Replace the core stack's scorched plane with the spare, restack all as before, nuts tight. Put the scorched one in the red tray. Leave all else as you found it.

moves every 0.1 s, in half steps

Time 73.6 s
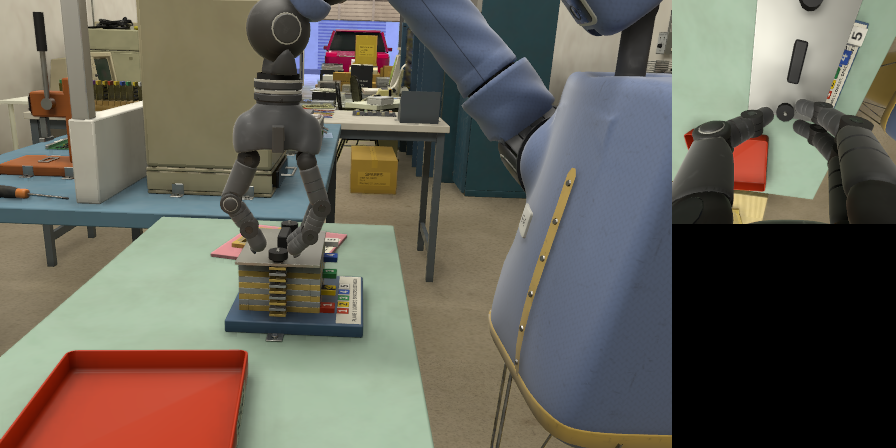C517 R485561435500600499600500501027t500475677i515524678m485524678e509437539

R504500498500600498500
R502500500500600498500e479520510
R502498500500600500500
R504498500500600500500e483518508
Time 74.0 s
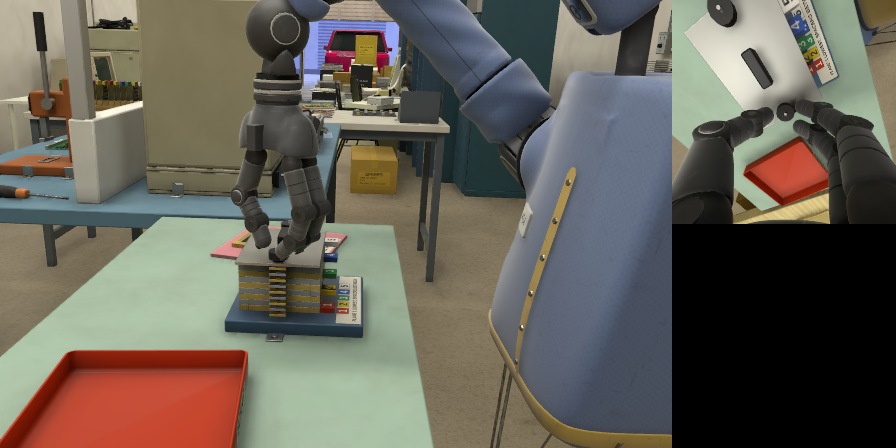C517 R485561435500600499576500435027t500475677i515524678m485524678e505441541

R504498498500600500500
R502498498500600500500e481520508
R502498498500600500500
R504498500500600500500e483520508
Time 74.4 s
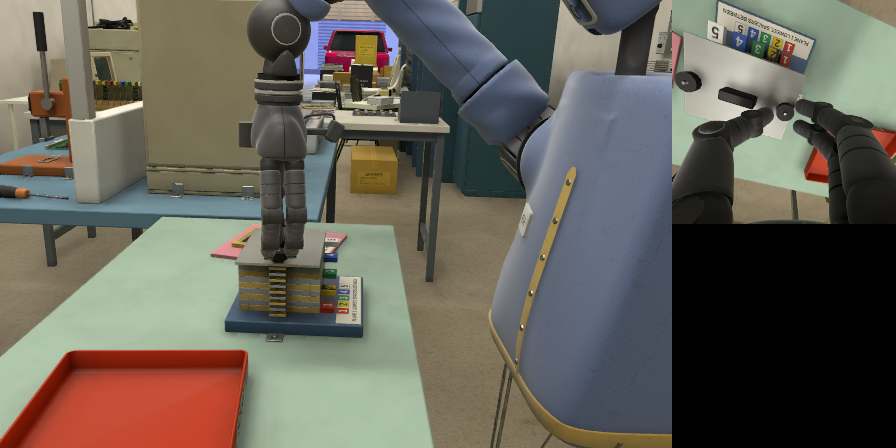C517 R485561435500600499514499401027t500475677i515524678m485524678e501445542

R504498498500600500500
R504498498500600500500e483520508
R504498498500596498500
R504498498500582500500e488516505
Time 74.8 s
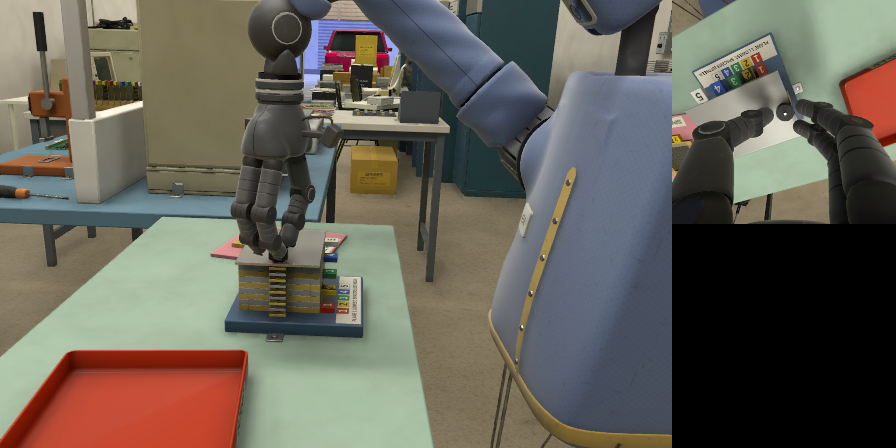C517 R486561435500600500446500416027t500475677i515524678m485524678e498448543

R504500498500562500500
R504498496500532500500
R502498498500510500500
hold
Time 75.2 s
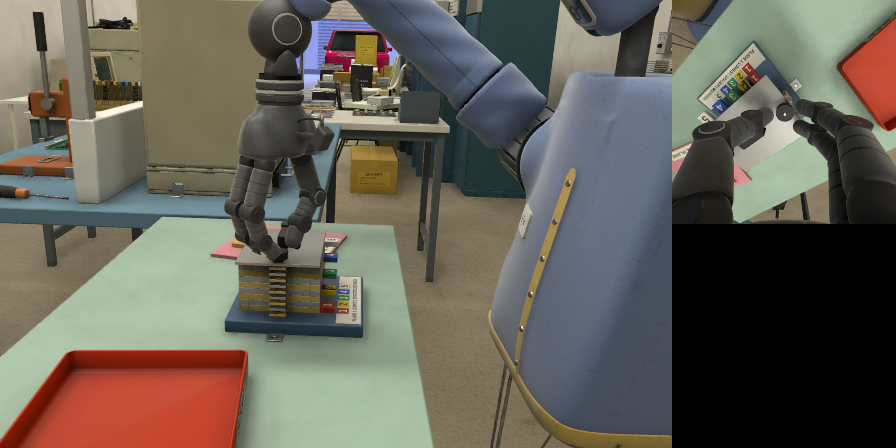C517 R486561435500600499430500429027t500475677i515524678m485524678e497450543

hold
R504508498t500501500
R504514500t500504499i500497499m500497499
R504512500t500503500i500497500m500497500
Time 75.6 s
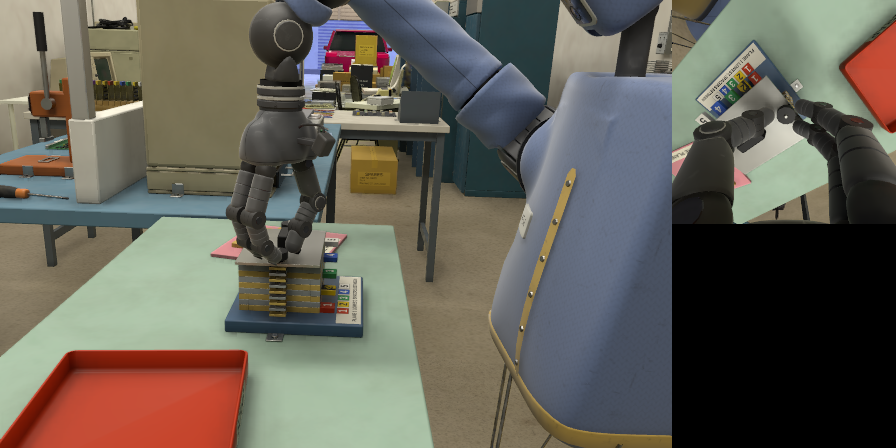C517 R486563435500600500430500428023t500477676i515523677m485522678e496451543

Rt500504500i500496500m500496500
Rt500500501i500500501m500500501
Rt500506498i500496499m500496499
Rt500512495i500491497m500491497
Rt500516494i500487496m500487496
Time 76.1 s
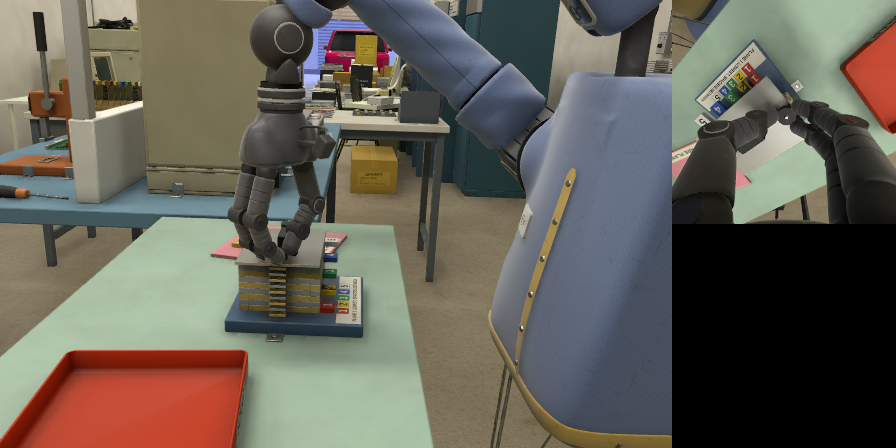C517 R486564436500600499430500428014t500482675i515518677m485519677e495451543

Rt500509497i500493498m500492498
R502498498500496500500
R502498498500478500500t500508497i500495498m500494498e504494500
R500498498500454500500t500507498i500496499m500495498
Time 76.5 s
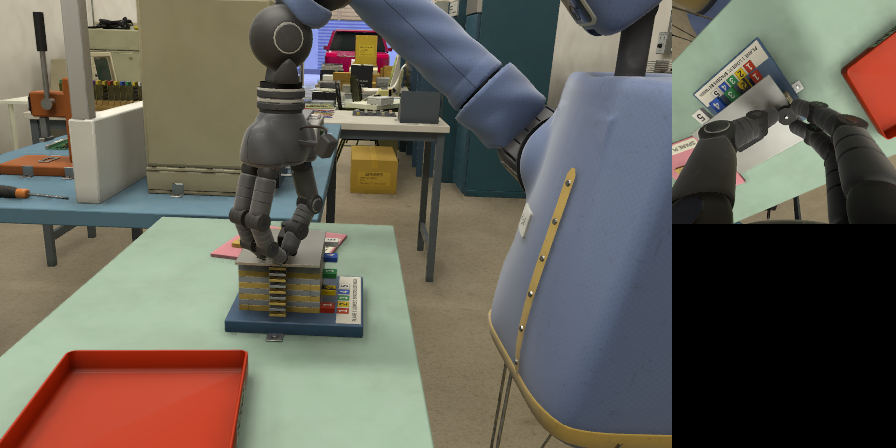C517 R486564436500600499438500421014t500482676i515518677m485518678e496451543

R500498498500428500500t500506498
R500498498500410500500t500507497e514486497
R500498498502402500500
R500498496500400502500e516482495
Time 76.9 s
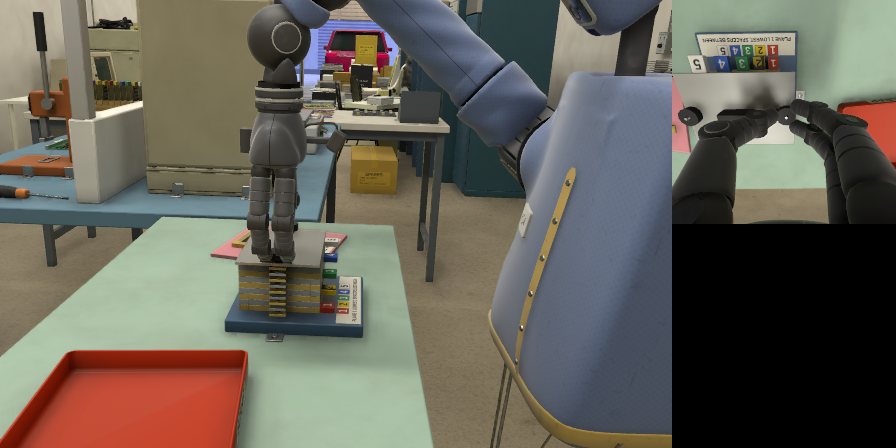C517 R486564436500600500498500400014t500481676i515517677m485518677e499447542

R500498496500400500500
R500498498500398500500t500509497e514484497
R500498496500398500500i500495498m500495498
R500498496500400500500t500510497m500494498e516482495
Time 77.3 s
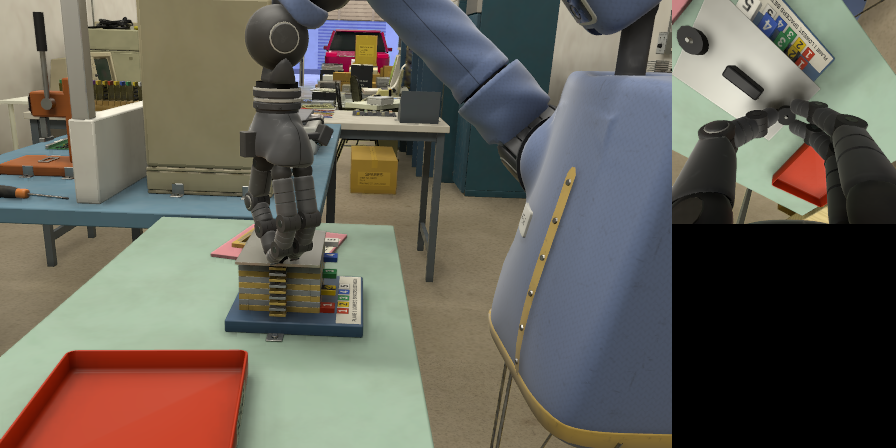C517 R485564436501600500558499418014t500481676i515517677m485518677e502444541

R501498494500400500500t500509497
R501498494500400502500e517482492
R501498494500400502500
R503498494500400500500t500508497i500496499m500496499e517482492
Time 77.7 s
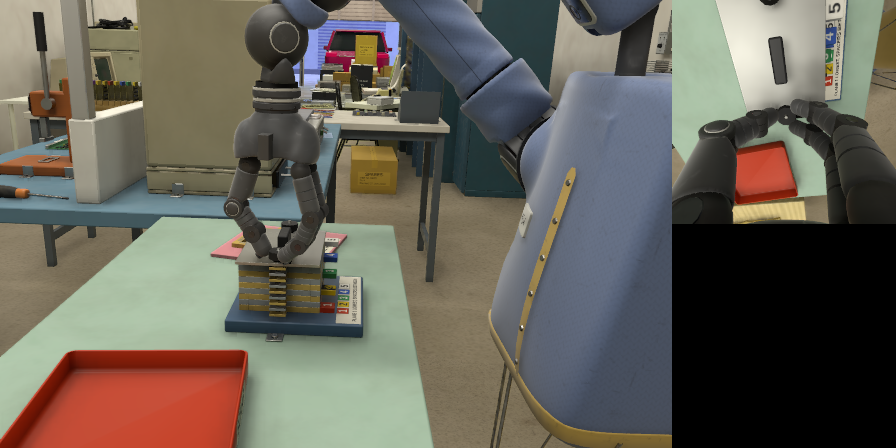C517 R485564435500600500599500486014t500481676i515517677m485518677e505440539

R503498494500400500500t500507498
R503498494500400500500i500497499e517482492
R503498494500400500500t500506498m500497499
R504498496500400500500i500497499e517484492
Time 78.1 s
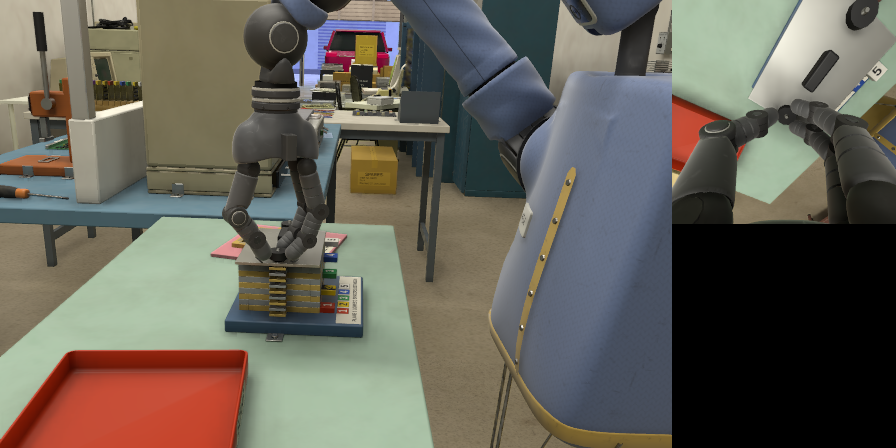C517 R485564435500600500588500547014t500481676i515518677m485518677e509436536

R506498496500400500500t500505498i500497499m500498499
R506498496500400500500t500504498i500497499e521482490
R506498496500400500500
R506498497500400500500
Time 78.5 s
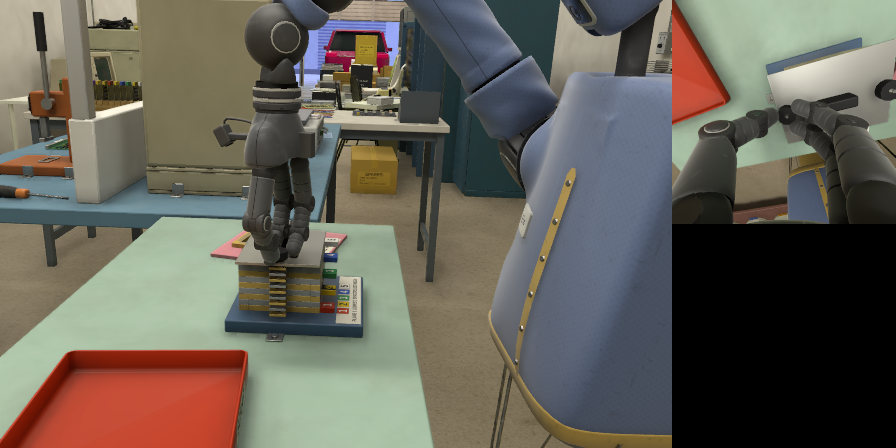C517 R485564434501600500526500596015t500482676i515518678m485519677e514432534

R506498497500400500500t500507497i500494498m500495498e519482492
R506498497500400500500t500509497i500493498m500493498
R506498499500400502500t500509497e523480490
R504498500500400500500t500510497i500492498m500492498
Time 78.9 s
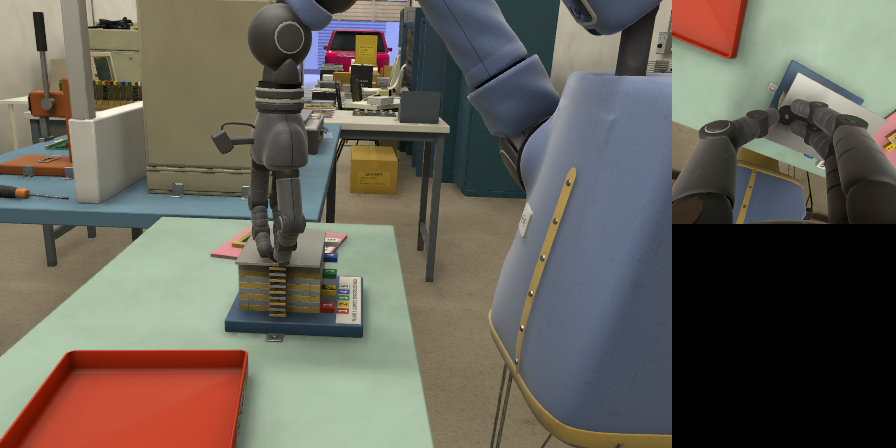C517 R486564434500600500456500590013t500482675i515518678m485518677e519427531

R504498500500400500500t500508497i500493498m500493498e523482490
R504498500500400500500t500507497i500494498m500494498
R504498500500400500500t500505498i500496498m500496499
R502498500500406500500t500504499i500497499m500497499e521486490
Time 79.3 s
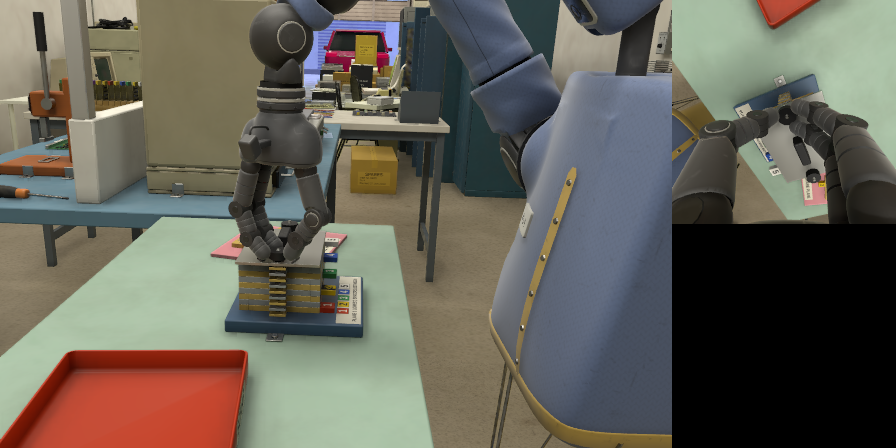C517 R486564435500600500408500538014t500482676i515518677m485518678e524424529

R502498500500422500500t500503499
R502498500500448500500t500502499i500498499m500498499
R502498498500474500500t500501500i500499500m500499500
Rt500499500i500501500m500501500
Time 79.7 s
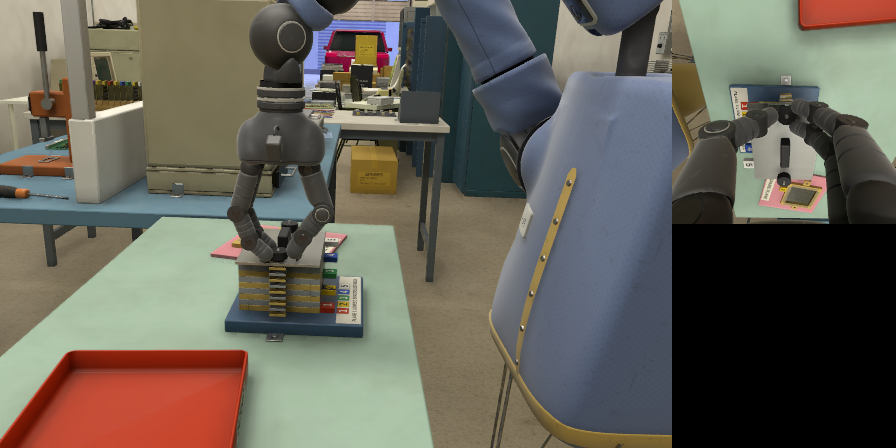C517 R486564435501600500400501507015t500481676i515518678m485519678e527422527

Rt500498500i500503500m500503500
Rt500497500i500504500m500504500
Rm500504500
Rt500498500m500503500
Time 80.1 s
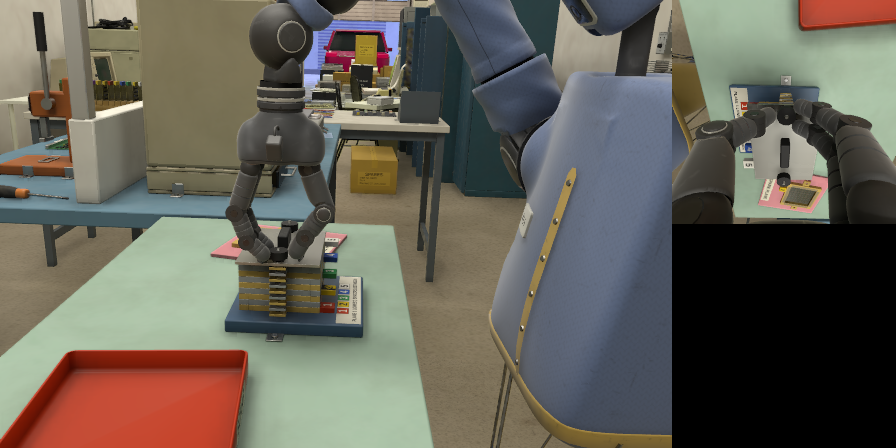C517 R486564435501600500400501507022t500478676i515522678m485523678e527422527

Rt500498500i500501500
R502494498t500498500i500501500
R500490498t500498500i500501500
R500486498500512500500t500498500i500501500
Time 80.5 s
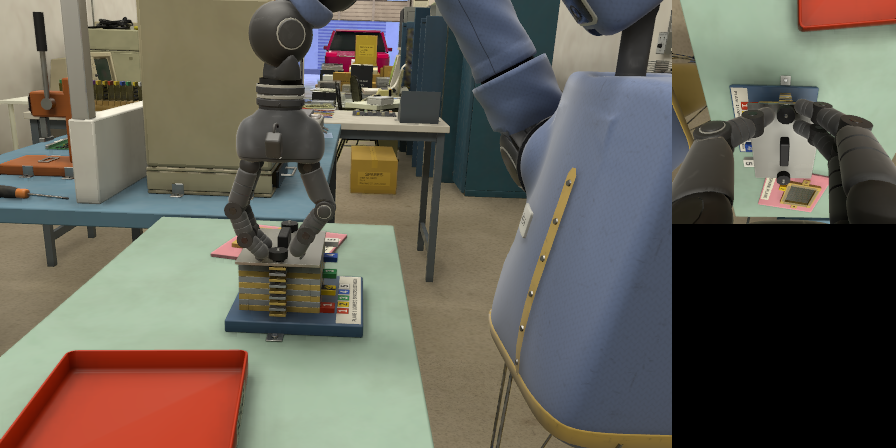C517 R486562435500600500400501508025t500476676i515523678m485524678e527422528

R500490498500532500500e497502506
R502494498500558500500i500501500e489508509
R502496498500580500500
R502496498500594500500
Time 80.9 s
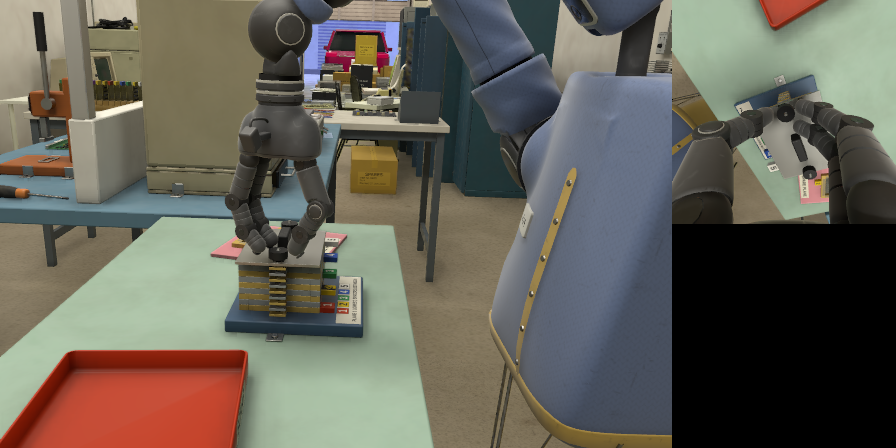C517 R486561435500600499414501551027t500475676i515524678m485524678e525423530

R500496498500600500500e475518514
R502498496500600500500
R502498496500600500500
R502498496500600500500e473520512
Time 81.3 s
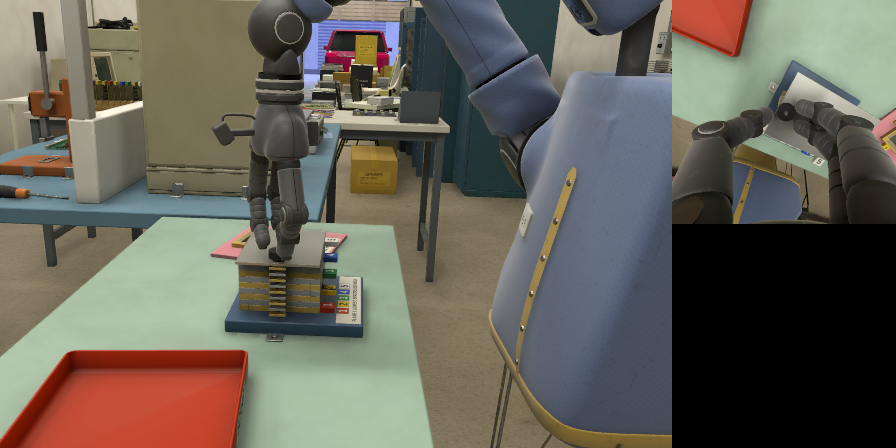C517 R486561434500600499470501595027t500474676i515524678m485524678e520427533

R500498498500600500500
R502498498500600500500e477518510
R502500500500600500500
R502498498500600500500e477520510
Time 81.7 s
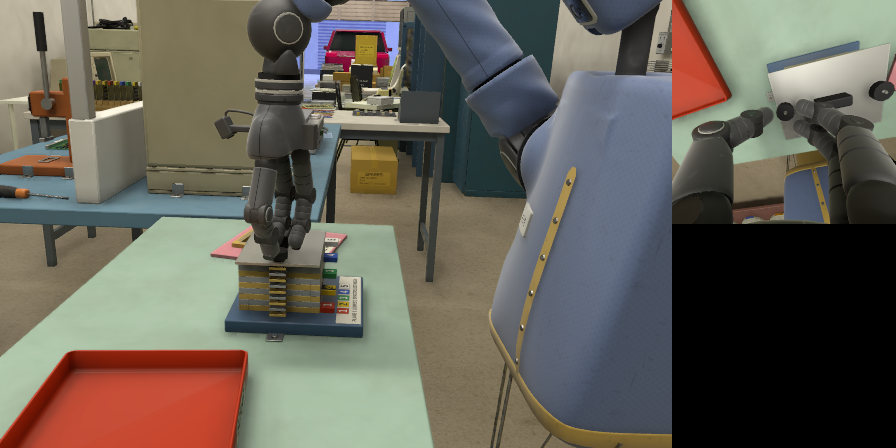C517 R486561435500600499540501591027t500474676i515524678m485524678e515431535

R500498498500600500500
R500498498500600500500e477522510
R500498500500600498500
R502498500500600498500e479520510
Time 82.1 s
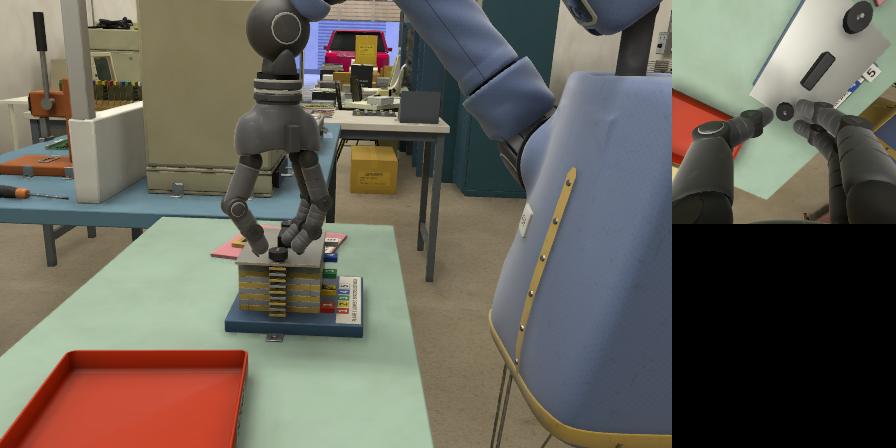C517 R485561435501600499591500542027t500474676i515524678m485524678e510435538

R502498500500600500500
R502498498502600500500
R502500498502600500500e478522506
R502500500500600500500
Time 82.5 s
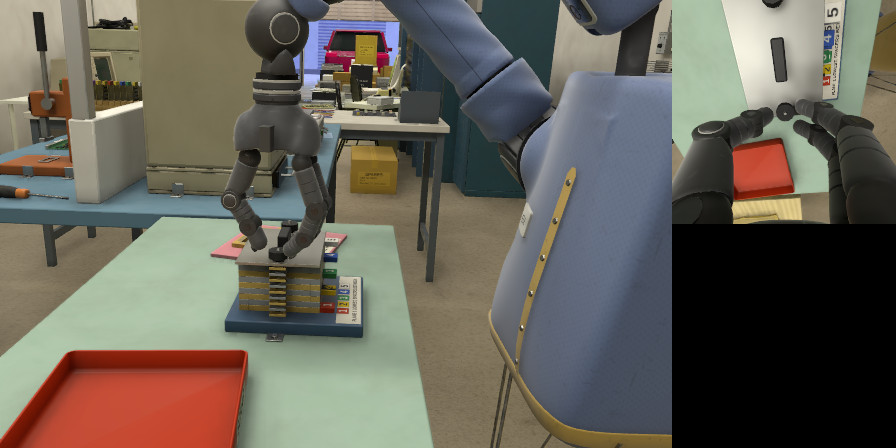C517 R485561435500600500596500471027t500474676i515524678m485524678e506439539

R504498500500600500500e483520509
R504498500500600500500
R504498498500600500500e482518506
R504498498500600500500
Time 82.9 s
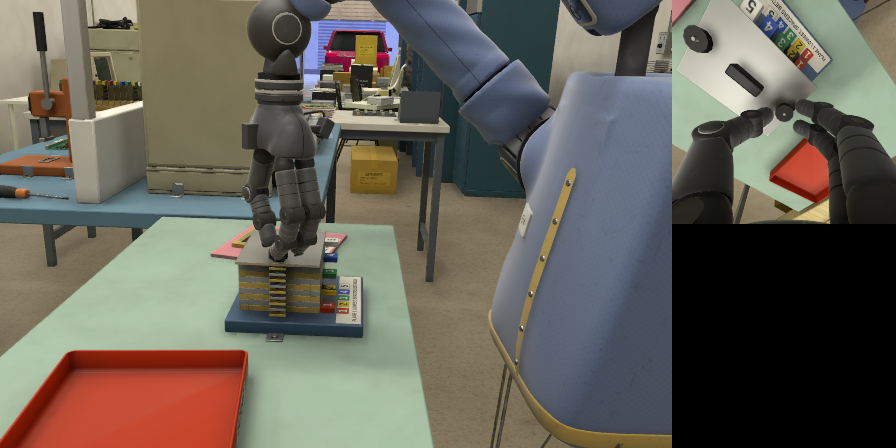C517 R485561435500600500552500415027t500474676i515524678m485524678e503443541

R502498498500600500500e483520508
R502498500500600500500
R504498500500600498500e483520508
R504500498500600498500
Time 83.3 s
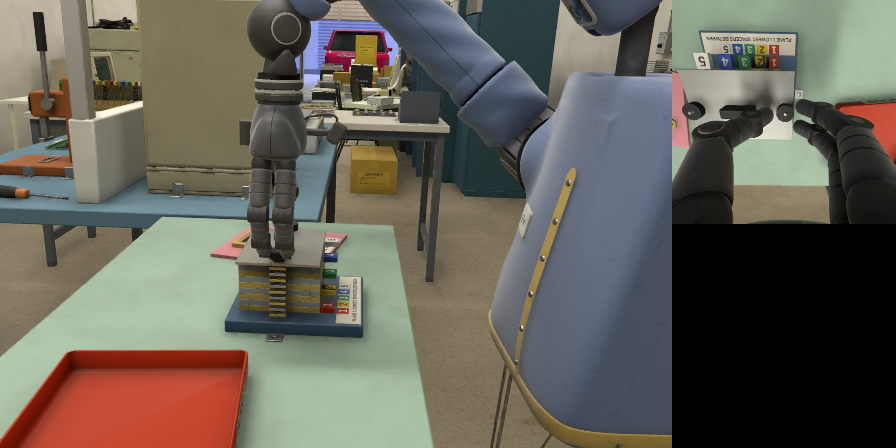C517 R486561435501600500483500402027t500474676i515524678m485524678e499447542

R504498496500598500500e482518504
R504500498500586500500
R504498498500568500500
R502498498500542500500
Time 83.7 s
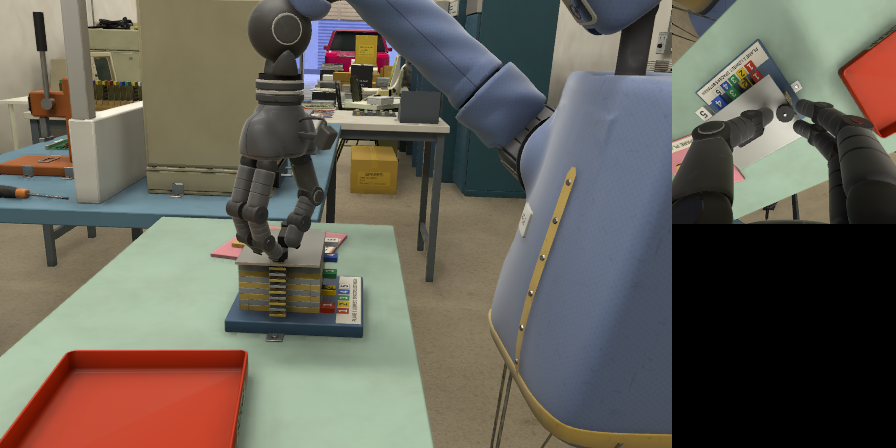C517 R486561435500600499433500426027t500474676i515524678m485524678e496450543

R502498498e500500500
hold
hold
R502508500t500502500i500498500m500499500
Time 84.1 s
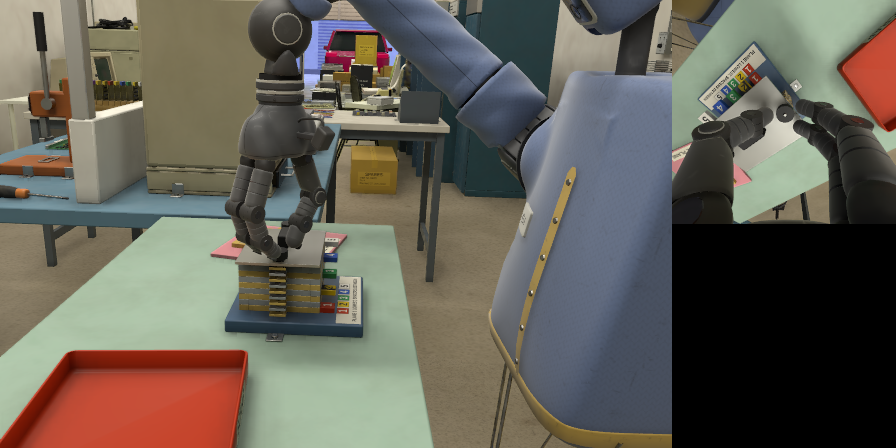C517 R486561435500600499430500428027t500475676i515524678m485524678e496450543

R502516502502500500500m500498500
R504514500t500502500i500497500
R504504498t500504500i500496500m500496500
Rt500502500i500499500m500499500
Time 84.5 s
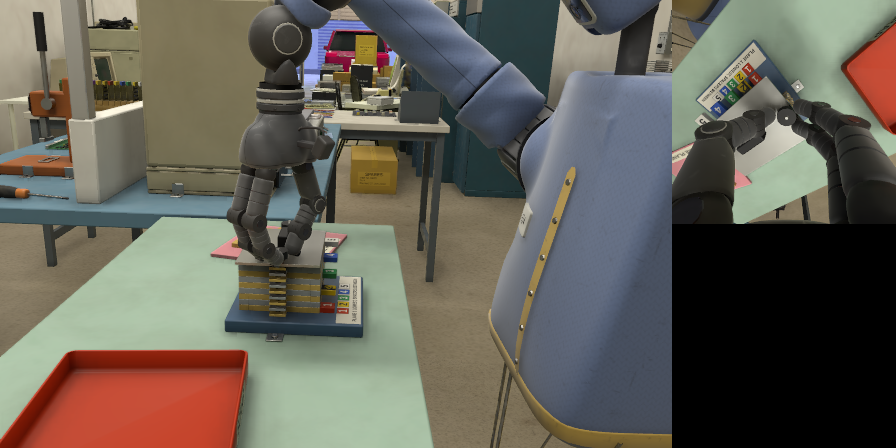C517 R486564435500600500430500428020t500478676i515520678m485521678e495451542

Rt500508497i500494498m500494498
Rt500513495i500490497m500490497
Rt500514494i500489496m500488496
Rt500508497i500493498m500492498
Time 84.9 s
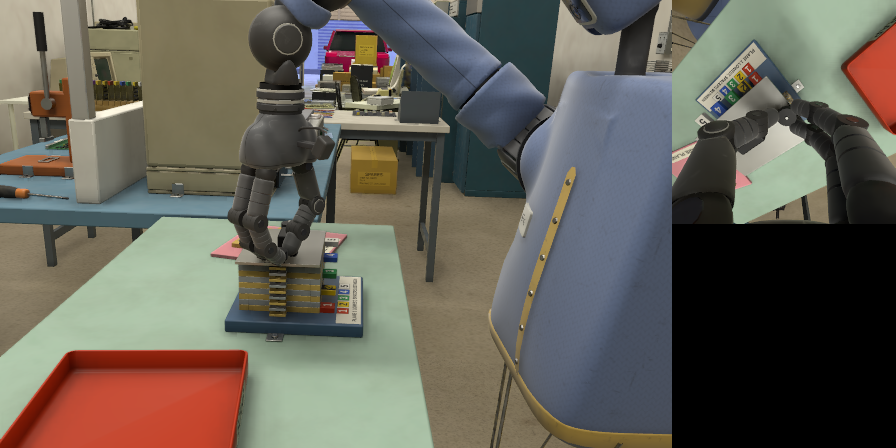C517 R486564436500600500430500428014t500482675i515518677m485519677e495451542

R502496498500496500500m500493498
R502496498500476500500
R500498498500452500500
R500498498500428500500e512488501
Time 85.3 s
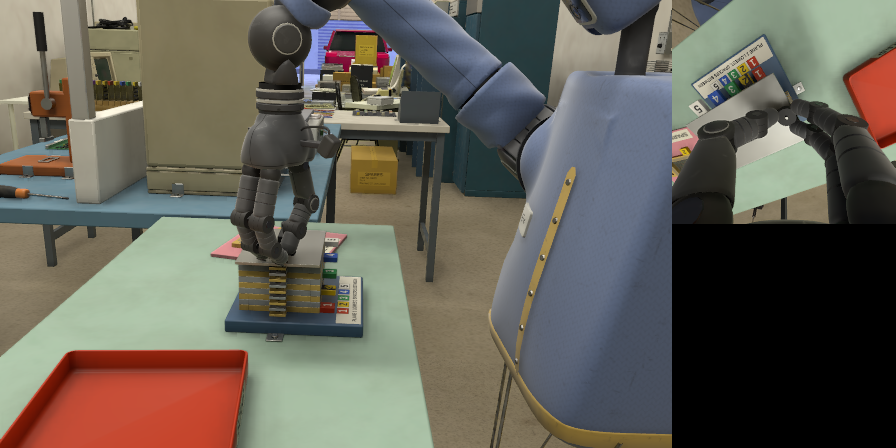C517 R486564436501600500449500414014t500482675i515518677m485519677e495451542

R500496498500410500500t500510496i500492497m500491497
R500496498500402500500t500512496i500491497m500490497e516482499
R500498498500400500500t500513495i500490496
R500496496500400500500e514484497
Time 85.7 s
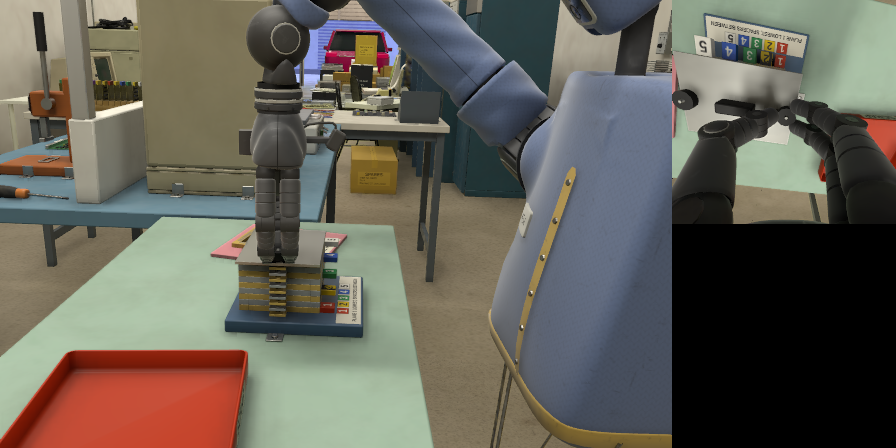C517 R485564436501600500516500401013t500482675i515517677m485518677e499447542

R500498496500400500500i500491497
R500498496500400502500t500512495i500492497m500491497e516482495
R500498496500400500500
R502496496500400500500t500511496i500493498m500493498e517482492
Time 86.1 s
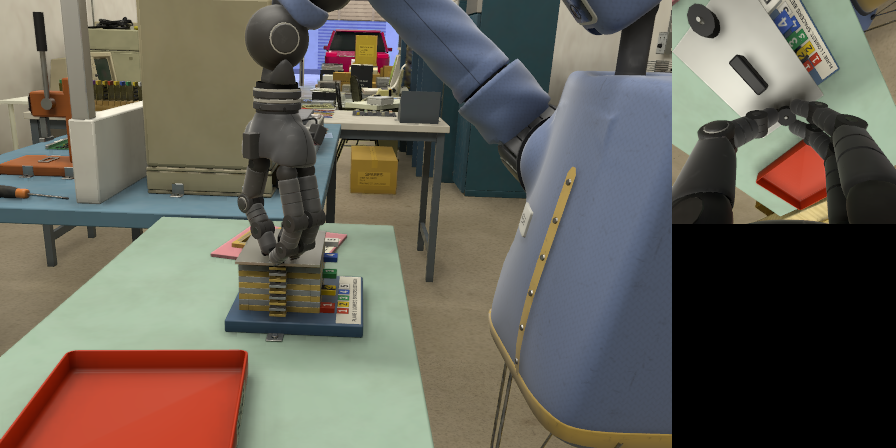C517 R485564435501600500577499437013t500482675i515517677m485518677e502443540

R502498496500400500500
R502498496500400502500e517482491
R501498494500400500500t500509497i500493498
R504498496500400500500i500494498m500493498e517482491
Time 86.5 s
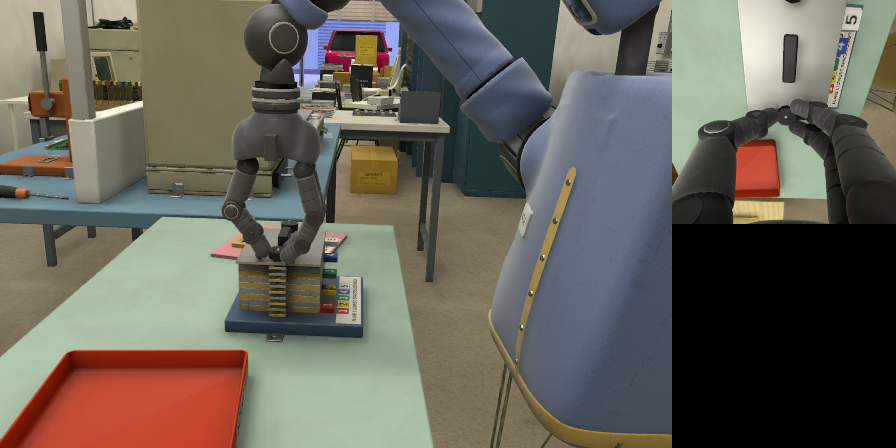C517 R485564435501600500600499504013t500481675i515517677m485518678e505439538

R504498496500400500500t500508497i500495498m500495498
R504498496500400500500t500507497m500496498e519482488
R504498496500400500500t500506498i500496499
R506498496500400500500
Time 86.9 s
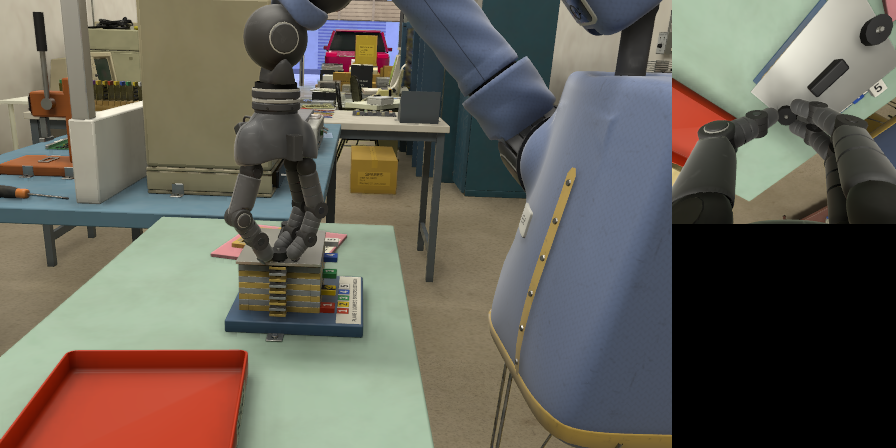C517 R485564434501600500572500569014t500481675i515518678m485518677e510435536

R506498496500400502500t500508497i500495498m500495498e521482490
R506498496500400500500i500494498
R506498497500400500500e521480490
R504498498500400500500
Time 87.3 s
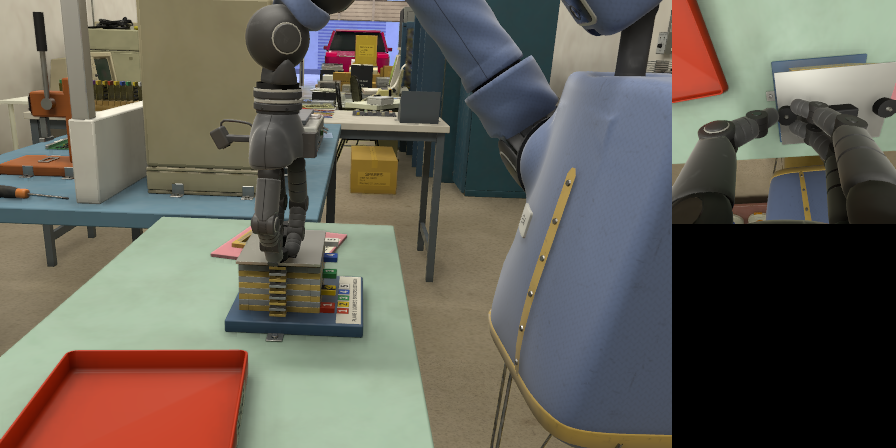C517 R485564434500600500509500600014t500482675i515518677m485518677e514431533

R506498497500400500500
R504498500500400500500e521484490
R504498500500400500500
R504496500500400500500
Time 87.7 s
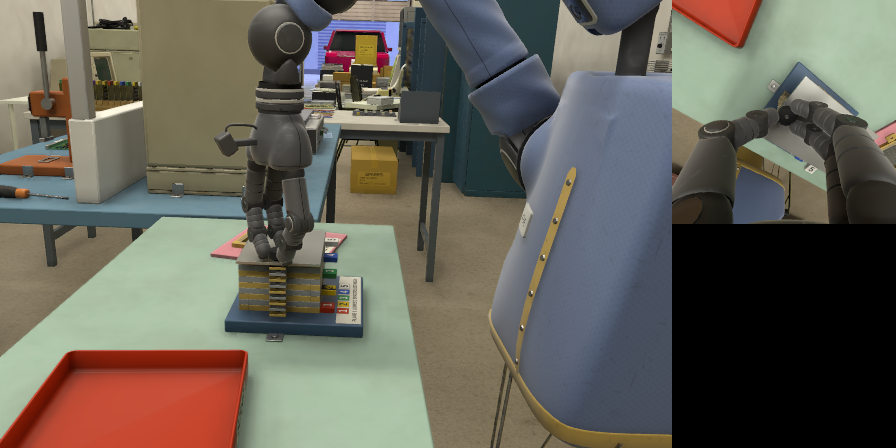C517 R486564434500600500440500580014t500482675i515518678m485518677e519427531

R504498500500400500500e523484488
R504498500500400500500
R504496502500408500500
R502494500500424500500e519486492
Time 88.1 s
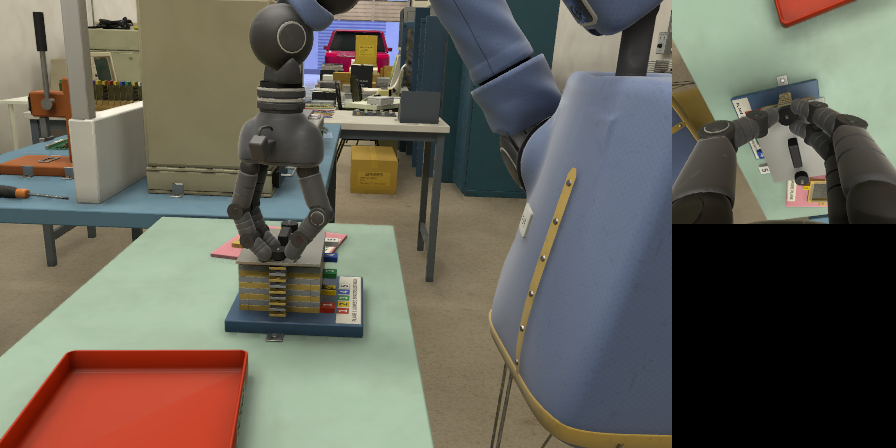C517 R486564435500600500403500525014t500482675i515518678m485518677e524423529

R502492500500446500500
R502488498500474500500
R502486498
Rt500506498i500495498m500495499
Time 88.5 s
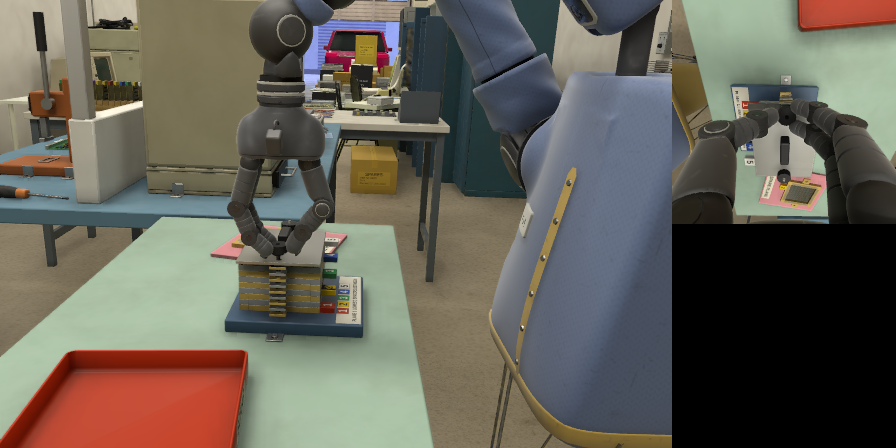C517 R486562435501600500400501507014t500482675i515518678m485518677e527421528

Rt500504499i500496498m500496499
hold
hold
R502484498500500502500i500496499m500497499
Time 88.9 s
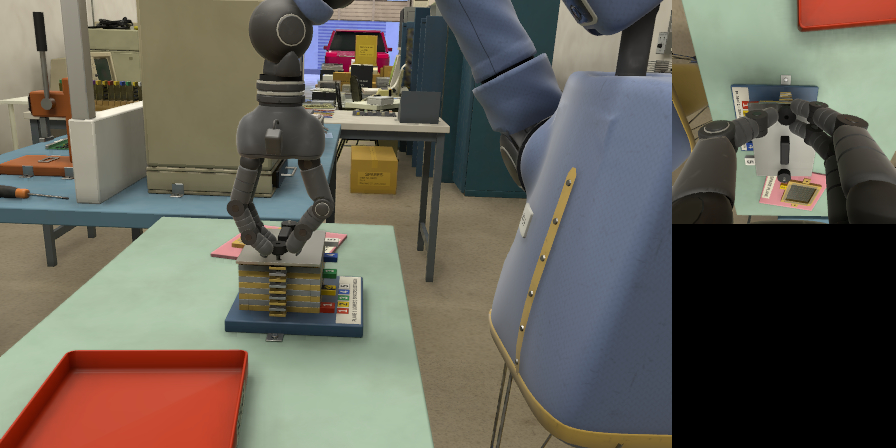C517 R486562435501600500400501508014t500481676i515518677m485518677e527421528

R500470498500504502500
R492456501500530502500
R478454506500562500500
R449466514500586500500e484512519
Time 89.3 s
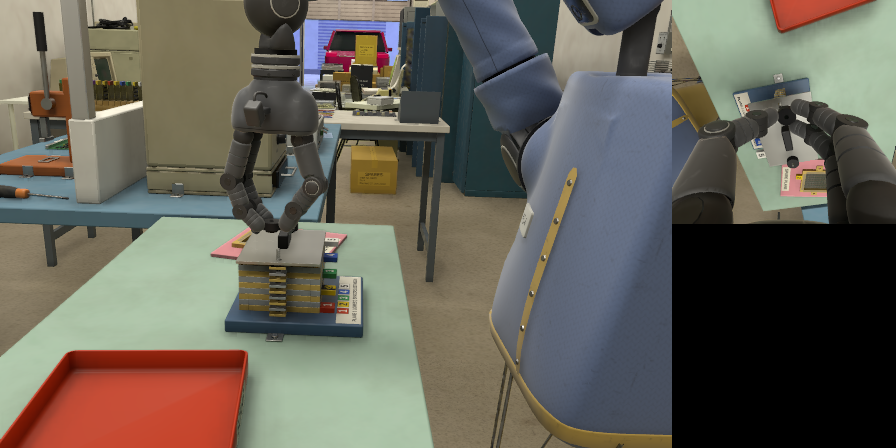C517 R484554435499600500404500529014t500481676i515518677m485518677e529421531

R422486525500598500500t500506498m500496499e465524513
R404500528500602500500e451532510
R400504529500604500500i500495498e445538511
R404512528500604500500e443542509
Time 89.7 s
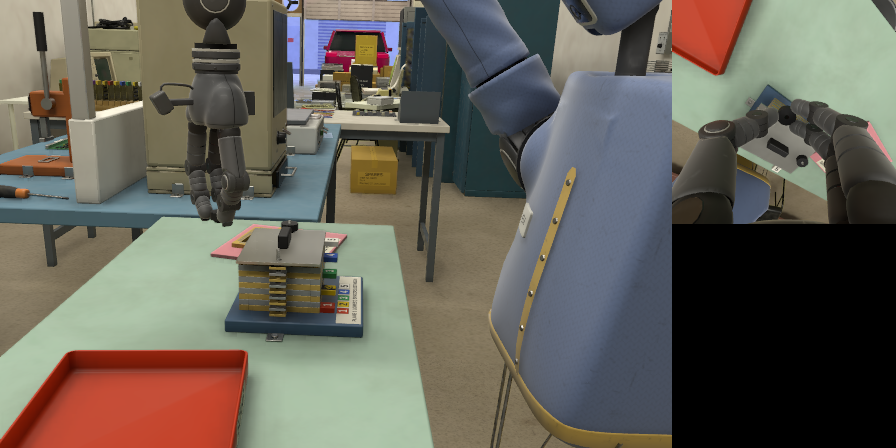C517 R463553442501600500456501590014t500482676i515518677m485518678e521427534

R410522528500604502500t500505498
R420540523502604502500i500496499
R429558520502604502500
R439576515500604502500e425570510
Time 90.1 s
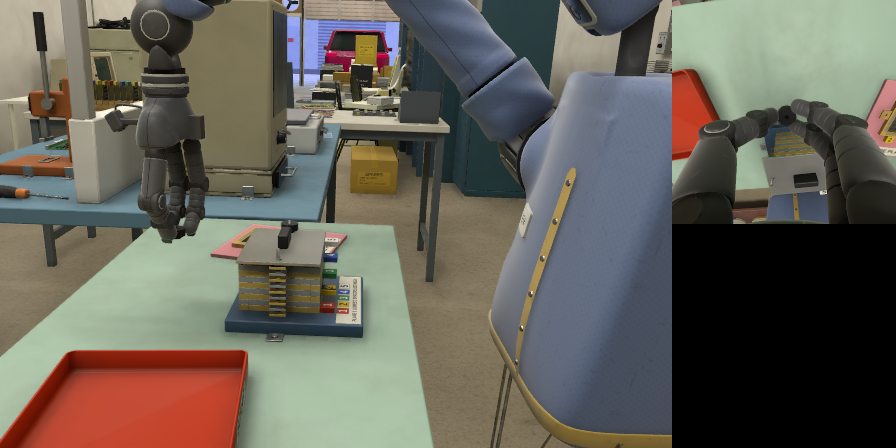C517 R446563447501600500529500596014t500482676i515518678m485518678e507438536

R447586515500604504500
R455590514500600502500
R463586509500594502500
R476572506500578502500e448564506
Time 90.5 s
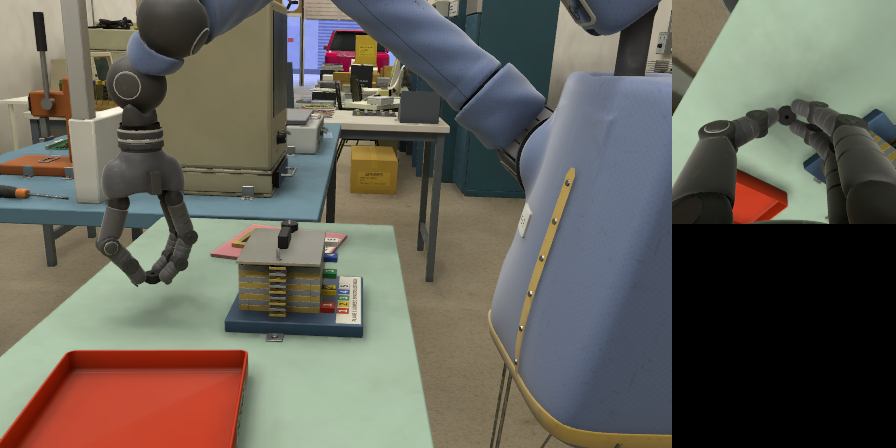C517 R437582450501600500584500554014t500482676i515518678m485518678e492454540

R492556501502558502500
R502534498500532502500
R504520498500514502500
R502508500
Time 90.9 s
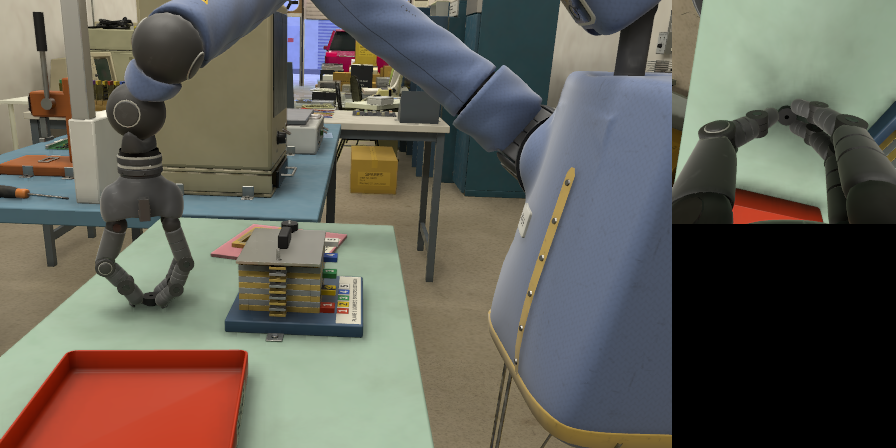C517 R436589450500600500594500535014t500482676i515518678m485518678e487461540

R502502498
hold
hold
Rt500502499i500498499m500498499
Rt500499500i500499500m500499500
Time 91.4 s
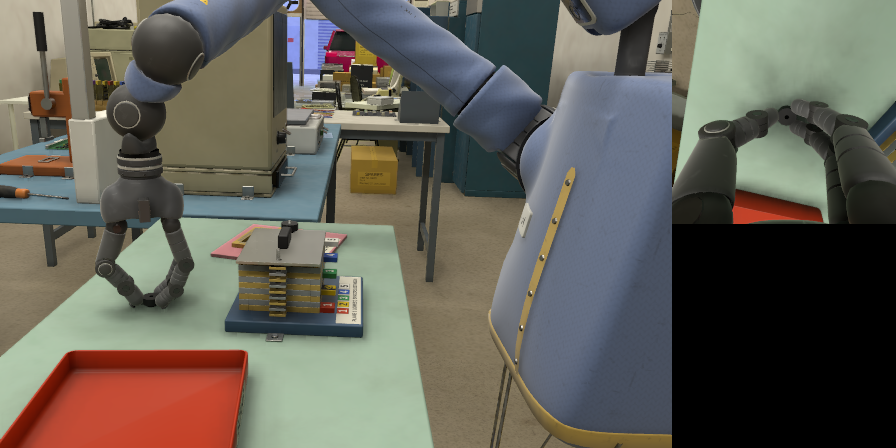C517 R436589450500600500594500535014t500482676i515518678m485518678e487461540

Rt500499500i500502500m500502500
Rt500498500i500503500m500503500
Rt500497500i500505500m500505500
Rt500494500i500507500m500507500
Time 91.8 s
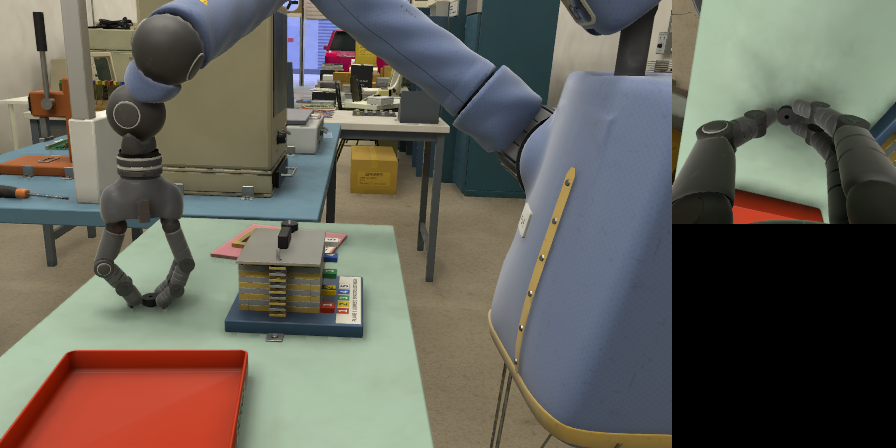C517 R436589450500600500594500535018t500479676i515520677m485520677e487461540

Rt500492501i500507501m500507501
Rt500492501i500507501m500507501
Rt500494501
Rt500496501i500504501m500504501
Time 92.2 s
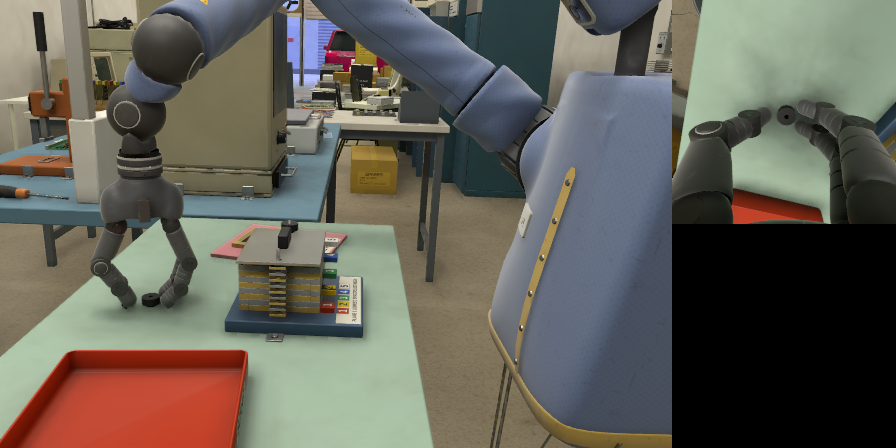C517 R436589450500600500594500535033t500471676i515526678m485527677e487461540

Rt500499500i500502500
Rt500507498i500495499m500496499
Rt500514496i500490498m500490498
Rt500516495i500487497m500488497
Rt500495502i500503501m500502501
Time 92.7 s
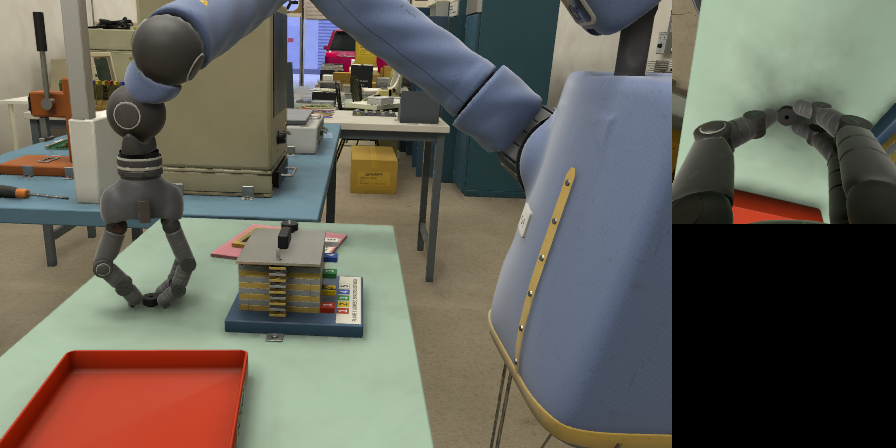C517 R436589450500600500594500535015t500482673i515519676m485520676e487461540

R502490498i500507502m500507502
R502476498t500489503i500509502m500508502
R504456500500514500500t500497501i500503501m500503501
R508436499500540500500m500500501
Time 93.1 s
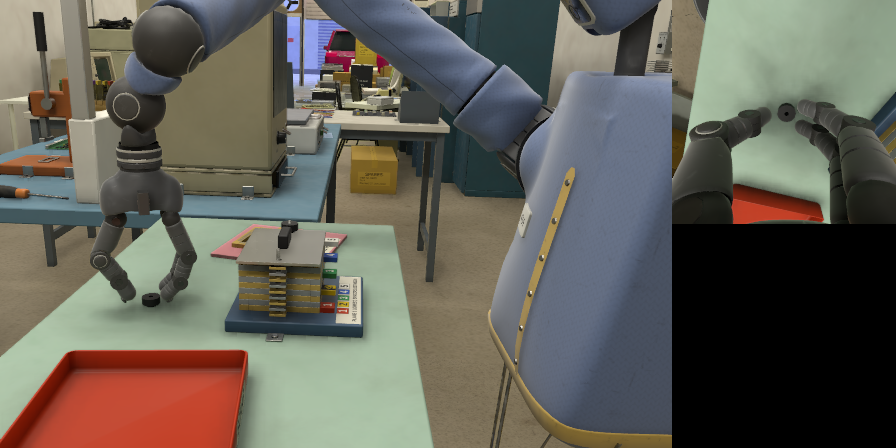C517 R436585450500600500595500532033t500472677i515527678m485527678e488459541

R516420503500566500500t500502500i500498500m500499500
R529410508500588500500
R539408513500598500500i500499500
R545412514500600500500m500499500
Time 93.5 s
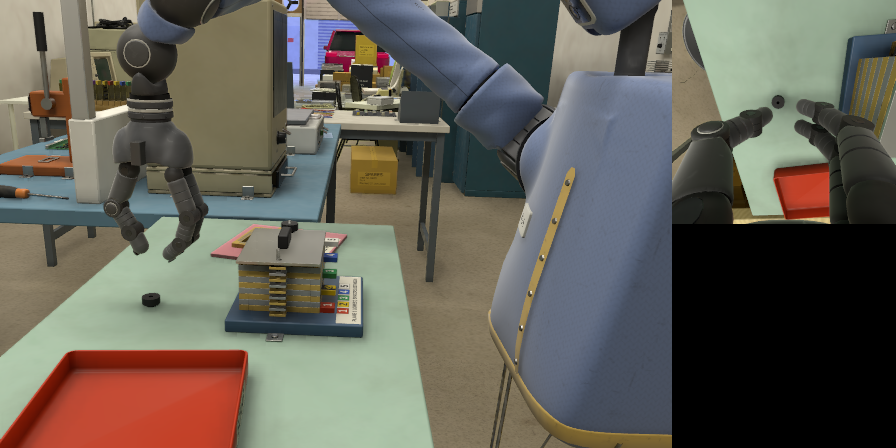C517 R441567452499600500597501475030t500473677i515525678m485526678e493456548

R551420514500598498500
R557438515500596498500e519494537
R564454519500592498500e519496539
R570472522502588498500e519498540
